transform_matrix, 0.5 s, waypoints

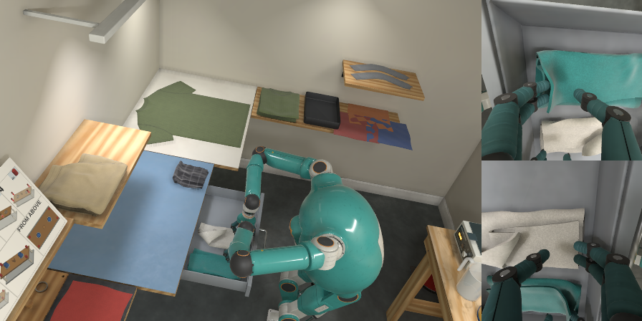R 391 -72 760, 8 0 -100, -100 -1 -8, 36, tips 0 -27 145, 12 26 146, -12 26 147. L 400 96 761, 8 0 -100, 100 -1 8, 37, tips 0 27 145, 12 -26 146, -12 -26 146. Base. Camera 423 1268 2351, 2 -77 -64, -98 -13 13
right matrix: 0.008 -0.997 0.076 0.391 -1.000 -0.008 -0.001 -0.072 0.001 -0.076 -0.997 0.760; gripper: 0.036; thumb: 0.000 -0.027 0.145; index: 0.012 0.026 0.146; middle: -0.012 0.026 0.147
left matrix: 0.013 0.997 0.080 0.400 1.000 -0.013 -0.002 0.096 -0.001 0.080 -0.997 0.761; gripper: 0.037; thumb: 0.000 0.027 0.145; index: 0.012 -0.026 0.146; middle: -0.012 -0.026 0.146
base: 0.000 0.000 0.000

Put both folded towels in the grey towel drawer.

right matrix: -0.001 -0.980 0.198 0.375 -1.000 0.001 0.003 -0.072 -0.003 -0.198 -0.980 0.852; gripper: 0.037; thumb: 0.000 -0.028 0.145; middle: -0.012 0.027 0.146
left matrix: 0.012 0.978 0.206 0.383 1.000 -0.012 0.002 0.097 0.004 0.206 -0.978 0.852; middle: -0.012 -0.027 0.146
